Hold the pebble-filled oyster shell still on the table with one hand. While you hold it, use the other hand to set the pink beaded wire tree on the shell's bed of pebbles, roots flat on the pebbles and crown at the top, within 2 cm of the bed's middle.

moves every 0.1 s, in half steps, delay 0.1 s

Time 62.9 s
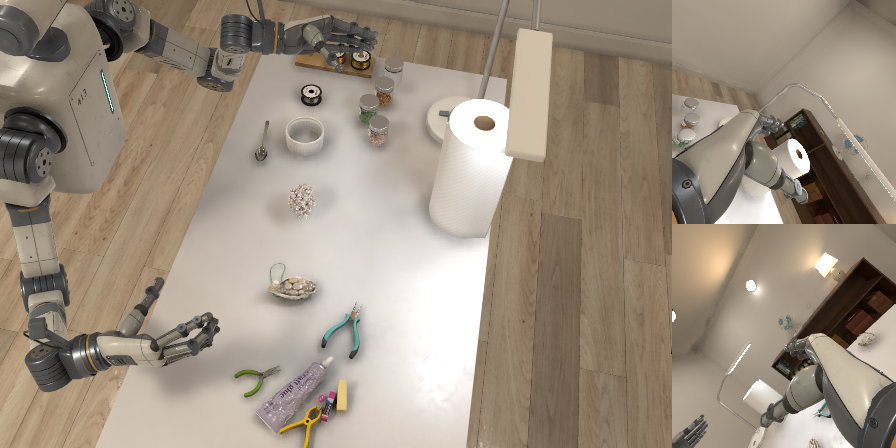C553 R454747393563486577575483436096t515488623i521606624m504606625r487607622l472604602e382793426 L521725518583511445446493416096t515512623i521394624m504394625r487393622l472396602e449775557

hold
Re509502504
Re524502507
Re533502511
R502500500502500502500t500505501i500495501m500495500r500495500l500497502 L496506501502502500500t500496501i500505501m500505500r500505500l500503502
R502502502511498502500 L490518500504504501500
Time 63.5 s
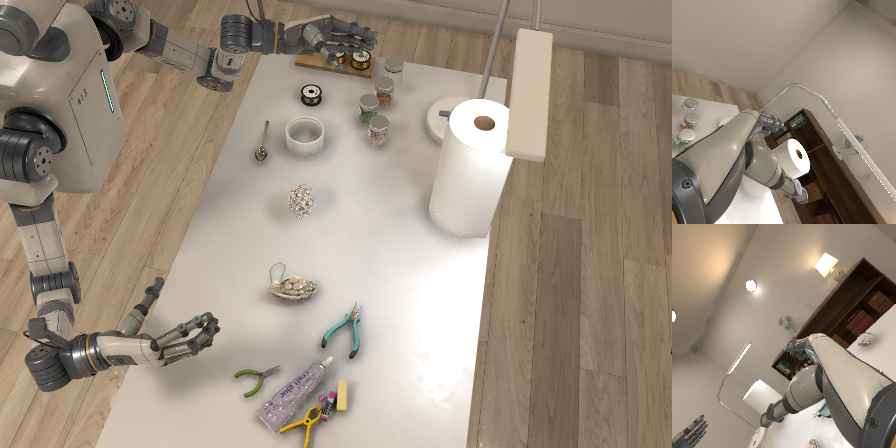C553 R454747393563486577575483436096t515488623i521605624m504606625r487606622l472604602e387793427 L521725518583511445446493416096t515512623i521395624m504394625r487393622l472396602e449775557

R505502503523496503500t500505501i500493501m500495500r500495500l500497502 L481532498509506504500t500496501i500506501m500505500r500505500l500503502
R510506506538494506500t500504500i500496500m500495500r500495500l500496502 L475546498512510506500t500496501i500502500m500501500r500504500l500503502
R514508509553490508500t500508502i500497501m500498500e482508521 L469556499514512507500t500487502i500506501m500502500
R520510514570486511500t500502500i500500499m500498500r500498500e450504516 L467560499516512507500t500495501i500502500
R524514517585484511500t500507501i500496500m500498500e424498509 L465562498516514507500t500489501i500506501m500504500
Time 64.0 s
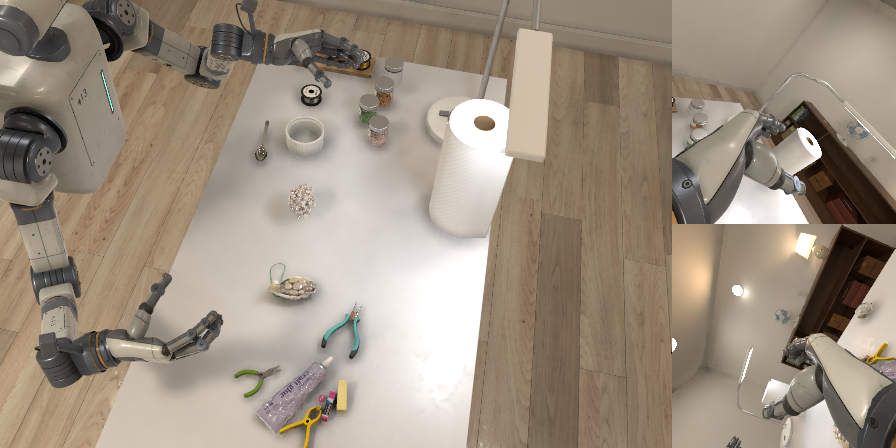C553 R457747394559463572579509439085t515498625i521597626m504599625r488598622l472598605e385794431 L514737517578520440439499421084t515500626i521404626m504400625r488401622l472402606e441779563

R530516522594482509500t500514501i500492501m500496500e434498515 L465562498516514507500t500505498i500497499m500501500
R533518525598480508500t500497499i500502500m500499500e471504533 L467562497516514507500
R535518529600480508500e494508546 L467562497516514507500t500507499i500496499
R536518533602478505500i500505499e497508550 L469556497516512507500t500503500e455490543
R535516535603476503500m500501500e496504546 L473550498518514506500
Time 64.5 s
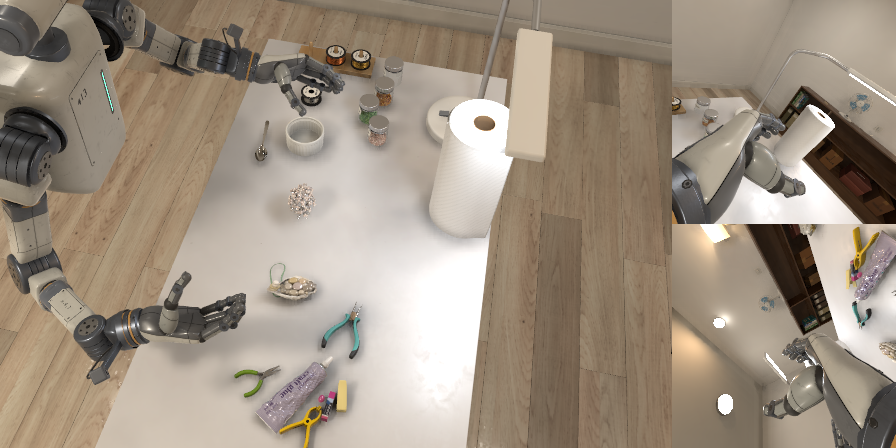C553 R466750399554420526584553487084t515498625i521597626m504597625r488598622l472598606e374795438 L504755516568534435429507430087t515504624i521402625m504401625r488401622l472402606e425781575

R532516534603476501500e495502542 L477546497518516508500
R530516534600476499500e496502536 L479544497518514508500
R530516534600474498500e494500528 L481542496518514508500
R528516534602474497500e492498518 L481542496518516508500
R527516535602474497500 L482544494518514506500
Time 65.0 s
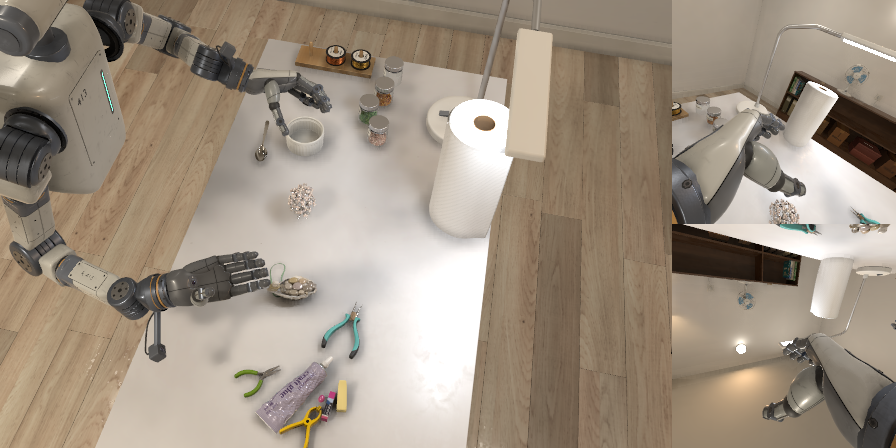C553 R475755406556428459579531553086t515496624i521597625m504597625r488598622l472598606e373796449 L497768515556550434420512442088t515505625i521402625m504401625r488401622l472402606e418776585

R522516534600476496500 L482554492515512505500
R522518532601478493500 L481562490512510506500
R519518530599478492500 L483566488510508506500
R517522529599480492500 L488568482509506504500
R514524525599484492500 L495568479509508504500e493516485
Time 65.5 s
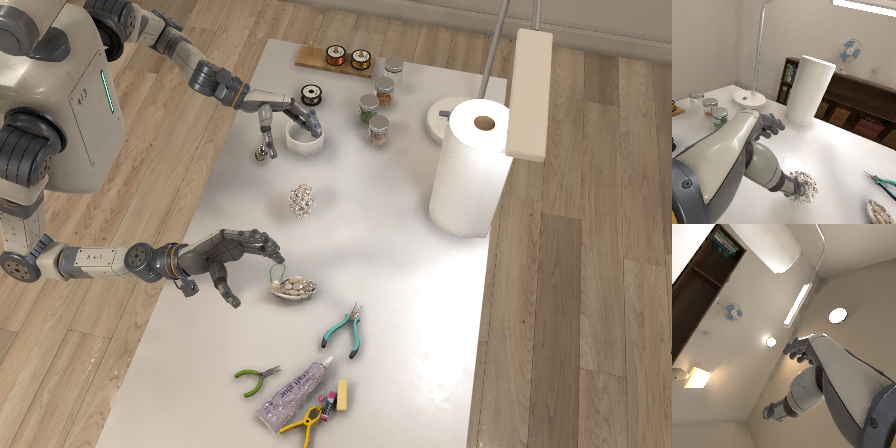C553 R481761414567482428564464568086t515496624i521597625m504597625r488598622l472598606e369795445 L492784512546561436414515452088t515505625i521402625m504401625r488401622l472402606e413775587

R514524525597488492500 L501560479509508504500e503512487
R514526525595490493500 L506546482509506502500
R512528524596492490500 L507532486507504503500
R508532525594496491500 L505514493
R506534525592502491500e513500546
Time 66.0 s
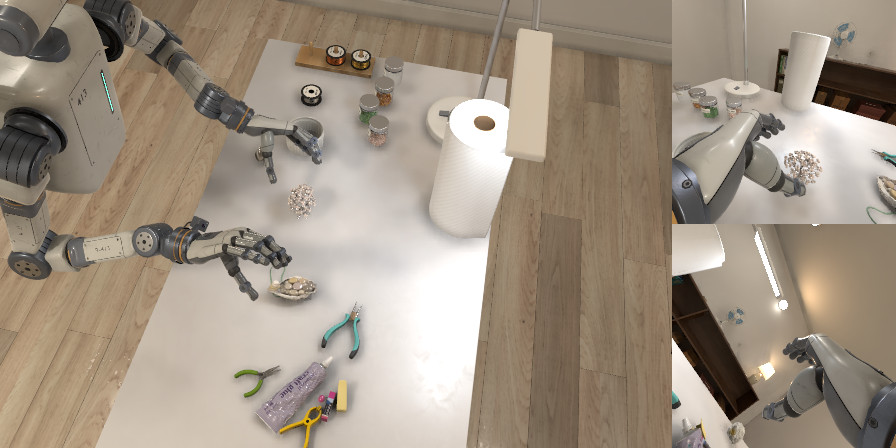C553 R485771422575539446554417515086t515496624i521597625m504597625r488598622l472598606e372795447 L493798508541567438411515458088t515505625i521402625m504401625r488401622l472402606e412779583

R503538524593506493500e509500522
R501540522591508493500e506500509
R500542525588512492500e504500507
R498546525585516495500e501500506
R496552526581518496500e498500502
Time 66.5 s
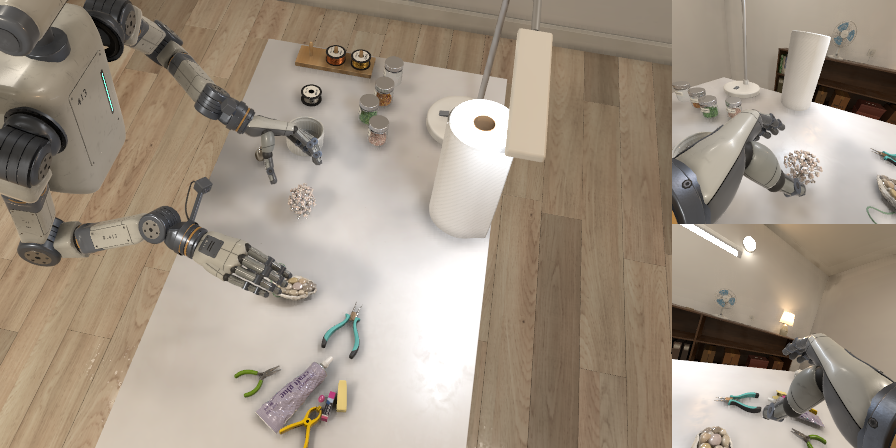C553 R486783430577563488545433441086t515496624i521597625m504597625r488598622l472598606e374795454 L493797508541567438411515458088t515505625i521402625m504401625r488401622l472402606e413779583

R492552527573518496500e496500499
R489550525561516498500e491498498
R491546523548514501500e491498496 L500500500
R491542523533510503500e492498492
R490536519521504503500e491500488
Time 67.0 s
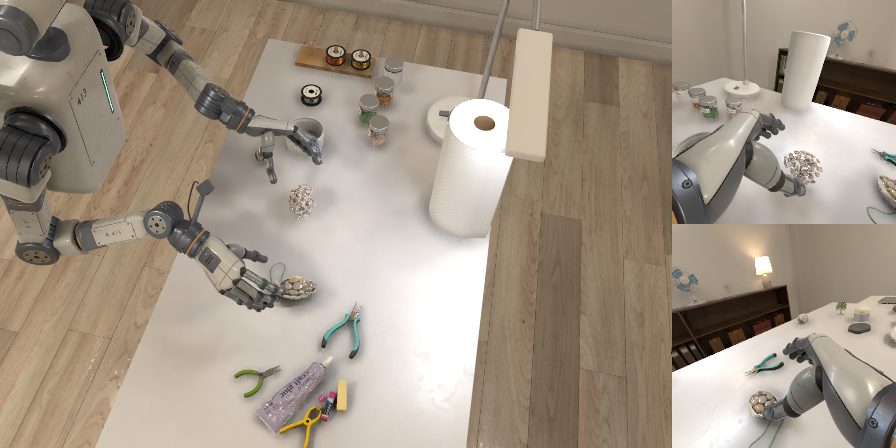C553 R484797438578561513533478408086t515496624i521597625m504597625r488598622l472598606e372795455 L493797508541567438411515458088t515505625i521402625m504401625r488401622l472402606e413779583

R491530516510500506500e493500485
R494520512503498505500e496500482
R497512507501496504500e498500482
R498508502498498502500e498500484
Re500500492
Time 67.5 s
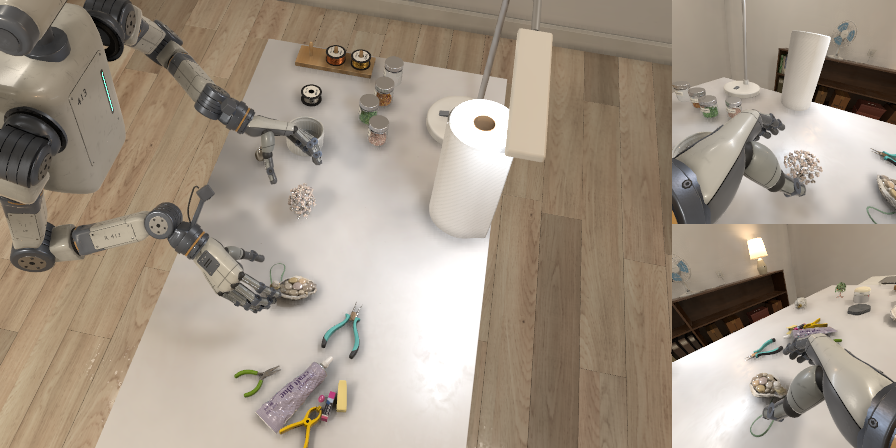C553 R482803441576563518534486407086t515496624i521597625m504597625r488598622l472598606e370795451 L493797508541567438411515458088t515505625i521402625m504401625r488401622l472402606e413779583

hold
hold
R515516503e514504489 L503508493
R530532505t500507500i500494500m500494500r500494500l500498501e528506477 L505516487
R536540506t500513500i500488500m500488500r500488500l501493503e533504474 L507518484
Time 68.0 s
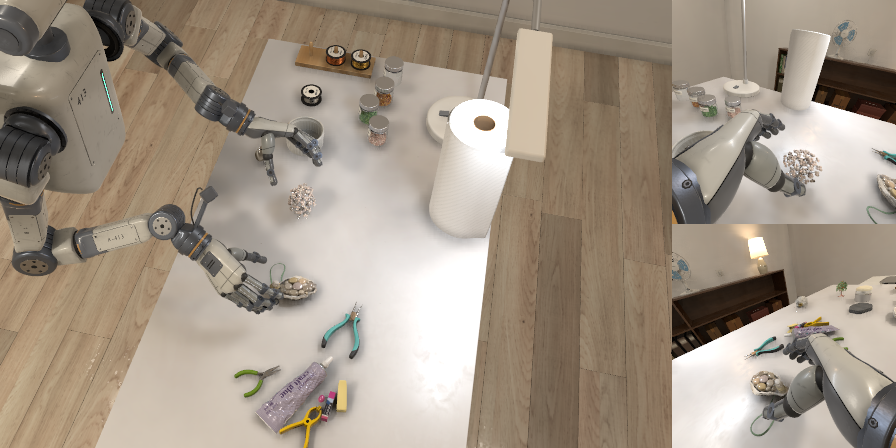C553 R484806442576563517534485407086t515496624i521597625m504597625r488598622l472598606e372795449 L494799507541567438411515458088t515505625i521402625m504401625r488401622l472402606e413780582

R537540508t500513500i500488500m500488500r500488500l501493503e535502475 L507518484
R534538506t500512500i500488500m500488500r500488500l501491502e536502477 L506518482
R530532505t500512500i500488500m500488500r500488500l500489501e532502478 L506520482
R517518502t500511500i500489500m500489500r500489500l500488500 L507518484
R504506501t500502500i500499500m500499500r500495500l499491500 L505518485
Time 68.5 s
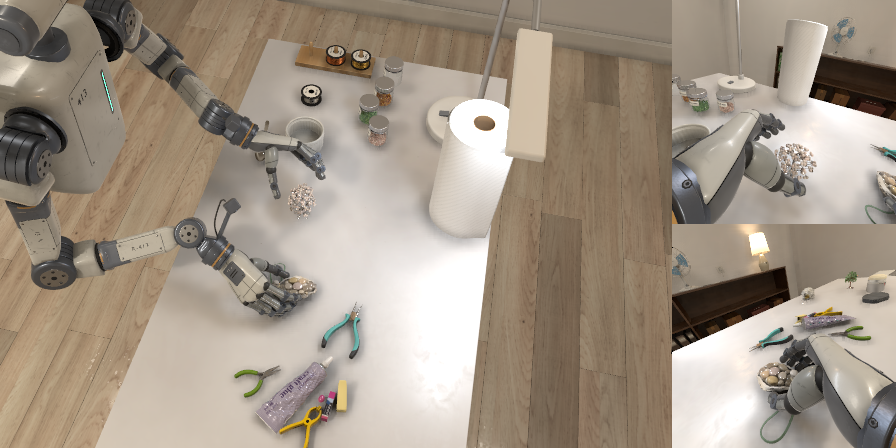C553 R493815443576562517534485407046t515516624i521577625m504577625r488578622l474584609e381796442 L495804502541567438411515458088t515505625i521402625m504401625r488401622l472402606e413784577

Rt500505499i500499499m500500499r500496500l498493500 L507520484
Rr500498500l498496500 L506518482
Rt500506499i500496499m500497499r500495500l498494500 L507516484
Ri500496500 L505516485500502500500
hold
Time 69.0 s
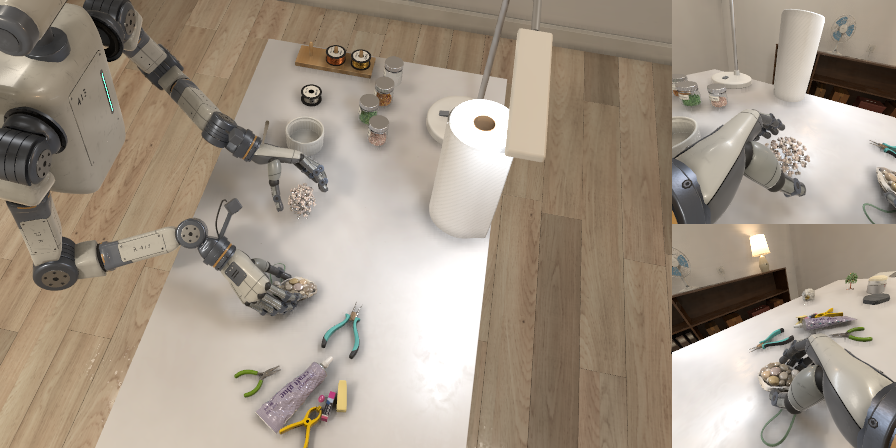C553 R494815443576563517534484407043t515519624i521576625m504577625r488574622l475577608e382796442 L497809498541567438411515458088t515505625i521402625m504401625r488401622l472402606e414787572

Rt501506500i500496500m500497500r499498500
hold
Rm500496500r499498500
hold
hold
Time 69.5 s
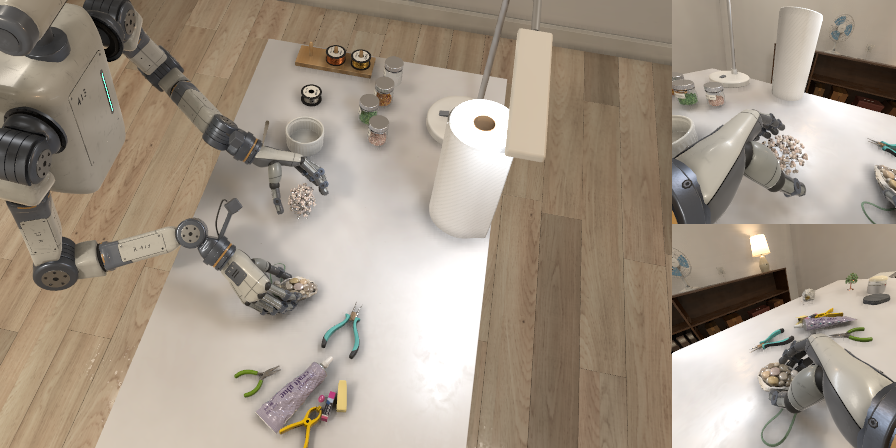C553 R494815443576563517534484407042t515518625i521575625m504576625r488573622l475575608e382796442 L497809497540567437410515458088t515505625i521402625m504401625r488401622l472402606e414788571

Rt500508499i500496500r499497500 Lt500495500i500506500m500505500r500505500l500505502
hold
Li500506500m500505500r500505500l500505502
Lt500496500i500506500m500505500r500505500l500506501
Lt500496500i500506500m500505500r500505500l500505500
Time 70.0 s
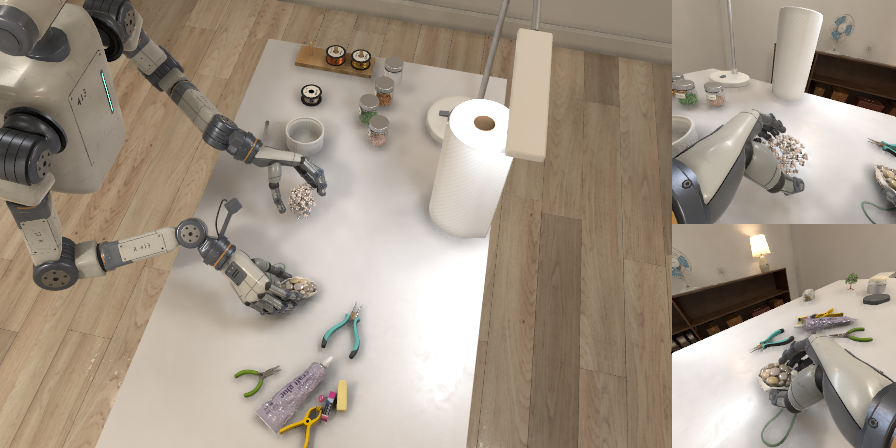C553 R494815443576563517534484407042t515518625i521575626m504576626r488572622l474575609e382796442 L497809497540567437410515458077t515500625i521409625m504407625r488407622l473410609e414788571

Lt500496500i500506500m500505500r500505500l500502500
Lt500496500i500506500m500505500r500505500l499498499
Lt500496500i500506500m500505500r500505500l499497498
Lt500496500i500505500m500505500r500505500l499497498
Lt500496500i500505500m500505500r500505500l499492498
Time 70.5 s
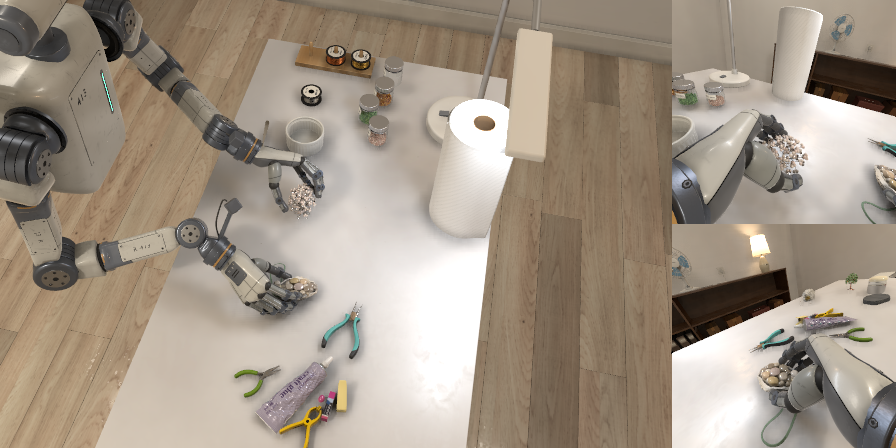C553 R494815443576563517534484407042t515518625i521575626m504576626r488572622l474575609e382796442 L497809497540567437410515458061t515493625i521419625m504415625r488415622l473418611e414788571

Lt500496500i500505500m500505500r500505500
Lt500496500i500505500m500505500r500505500
Lt500501500i500500501m500505500r500505500
Lt500501500i500499500m500505500r500505500
Lm500505500r500505500
